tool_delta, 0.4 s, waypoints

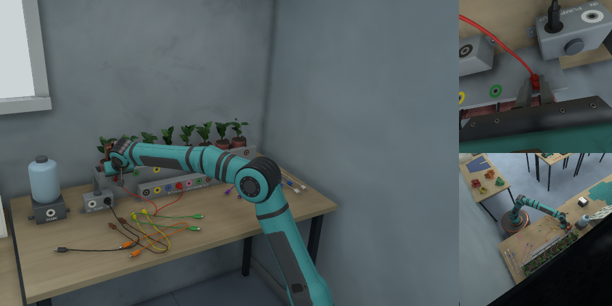R -431 793 1505, -32 77 56, -87 0 -50, 16. Camera 910, 2 40 92, 100 -5 0

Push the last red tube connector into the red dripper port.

R501500499500500500540
